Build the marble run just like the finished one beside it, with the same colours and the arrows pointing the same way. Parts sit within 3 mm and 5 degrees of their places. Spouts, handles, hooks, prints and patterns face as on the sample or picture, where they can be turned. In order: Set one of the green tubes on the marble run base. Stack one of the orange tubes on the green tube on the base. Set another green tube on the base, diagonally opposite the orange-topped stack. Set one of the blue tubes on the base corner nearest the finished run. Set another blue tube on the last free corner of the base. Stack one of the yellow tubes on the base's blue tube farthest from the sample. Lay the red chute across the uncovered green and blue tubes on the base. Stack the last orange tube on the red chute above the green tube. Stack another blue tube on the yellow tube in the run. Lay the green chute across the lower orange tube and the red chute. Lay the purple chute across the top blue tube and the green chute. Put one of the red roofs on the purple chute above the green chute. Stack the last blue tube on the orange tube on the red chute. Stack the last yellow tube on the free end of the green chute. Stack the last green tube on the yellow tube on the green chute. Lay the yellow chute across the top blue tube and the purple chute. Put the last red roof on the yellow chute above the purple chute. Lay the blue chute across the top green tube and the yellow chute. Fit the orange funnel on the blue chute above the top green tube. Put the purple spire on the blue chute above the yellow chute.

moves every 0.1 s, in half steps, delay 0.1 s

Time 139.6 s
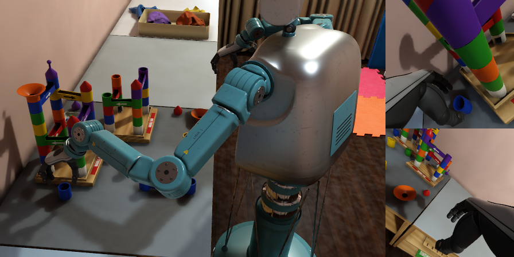C534 R546691640500600500401500515057t515511624i521582626m504583626e641640650 L412711482500600500600500494057t515489624i522417626m504417625e498668441

L501534498t500493500i500505500m501505500
L500544500i500505500m500505500
L498542499t500496500i500505500m500505500
L500534500t500496500i500506500m500505500
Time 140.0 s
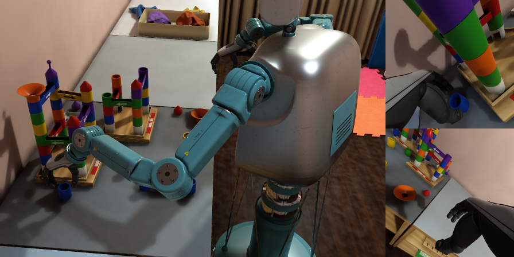C534 R546691640500600500401500515057t515511624i521582626m504583626e641640650 L413716482500600500600500494047t515484624i521422626m504422625e499671442

L500526500i500506500m500505500
L500516500t500497500i500506500m500505500
Lt500497500i500506500m500505500
L500502500t500497500i500506500m500505500
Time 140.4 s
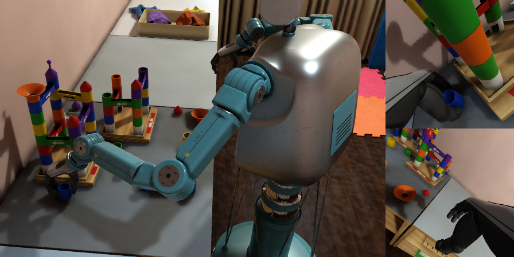C534 R546691640500600500401500515057t515511624i521582626m504583626e641640650 L412722482500600500600500494037t515480624i521429626m504428625e500673443

Lt500501500i500501499m500505500
Lm500505500
Lm500505500
Lt501493499i499505499m500500499
